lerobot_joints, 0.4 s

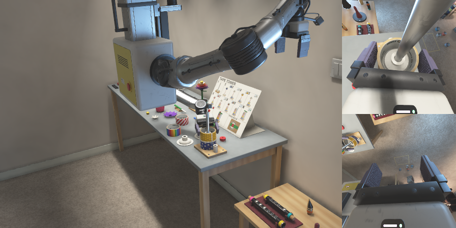R joints 162 72 -136 103 114 -109 27, 387 -473 607, 0 0 -100, 0 -100 0, 94. L joints 39 39 -82 102 112 -40 99, 339 29 111, -26 -85 -45, -96 29 0, 94. Torso joints 496. Base. Camera -429 -1286 834, 36 85 -37, 91 -41 -7
{"right_j1.pos": 162.3, "right_j2.pos": 71.5, "right_j3.pos": -136.0, "right_j4.pos": 102.7, "right_j5.pos": 114.0, "right_j6.pos": -109.5, "right_j7.pos": 26.6, "right_grip.pos": 100, "left_j1.pos": 38.8, "left_j2.pos": 39.5, "left_j3.pos": -81.6, "left_j4.pos": 102.2, "left_j5.pos": 111.9, "left_j6.pos": -39.9, "left_j7.pos": 98.6, "left_grip.pos": 100, "t1.pos": 495.9, "forward.pos": 0.0, "left.pos": 0.0, "turn_left.pos": 0.0}

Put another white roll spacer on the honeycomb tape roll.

{"right_j1.pos": 162.3, "right_j2.pos": 71.5, "right_j3.pos": -136.0, "right_j4.pos": 102.7, "right_j5.pos": 114.1, "right_j6.pos": -109.4, "right_j7.pos": 26.7, "right_grip.pos": 100, "left_j1.pos": 39.3, "left_j2.pos": 42.0, "left_j3.pos": -80.3, "left_j4.pos": 103.6, "left_j5.pos": 113.5, "left_j6.pos": -41.6, "left_j7.pos": 98.1, "left_grip.pos": 100, "t1.pos": 496.0, "forward.pos": -0.1, "left.pos": 0.0, "turn_left.pos": 0.0}
